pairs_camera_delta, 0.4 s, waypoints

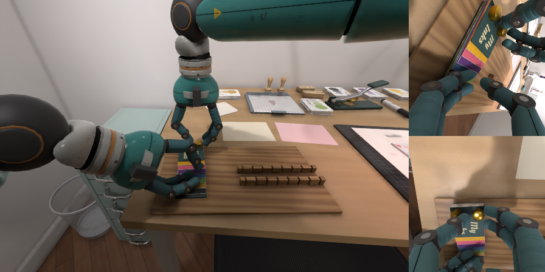R -16 4 403, 0 82 57, 100 -4 6, 20, tips 0 -19 146, 12 18 147, -12 18 147. L -22 68 327, 65 30 69, 49 -87 -8, 8, tips 0 13 145, 12 -12 147, -12 -12 147. Base. Head -1 35. Camera 286, 0 -82 -57

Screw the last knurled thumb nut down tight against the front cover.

R: position x=+1 y=+7 z=+2 rotation rx=-0.3 ry=-45.6 rz=-31.8 grip=-8 thumb thumb_x=+0 thumb_y=+5 thumb_z=+0 index index_x=+0 index_y=-5 index_z=+0 middle middle_x=+0 middle_y=-5 middle_z=+0 | L: position x=+0 y=+2 z=+1 rotation rx=-0.2 ry=+0.2 rz=-0.2 grip=+2 thumb thumb_x=+0 thumb_y=+0 thumb_z=+0 index index_x=+0 index_y=-5 index_z=+1 middle middle_x=+0 middle_y=-1 middle_z=+0 | base forward=-1 left=+0 turn_left=+0.0
